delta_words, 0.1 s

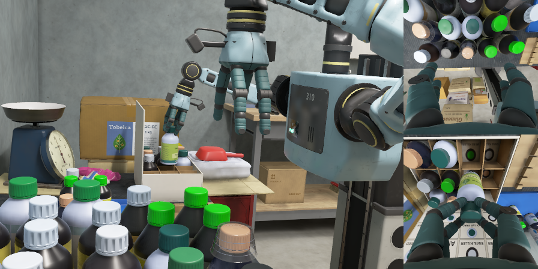R -97 252 1470, -28 96 -7, 24 0 -97, 12, tips 19 -14 130, 19 14 130, -19 14 130, -19 -14 131. L 65 89 652, 0 100 0, -21 0 98, 112, tips 19 66 131, 19 -66 131, -19 -66 131, -19 66 131. Base. Camera 1226, 1 18 98, 100 -6 0

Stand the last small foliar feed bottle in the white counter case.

R left 5 down 12 near 3 tipright 1 close 12t499507497i501486494m501486493r501515493 L right 0 tipaway 0
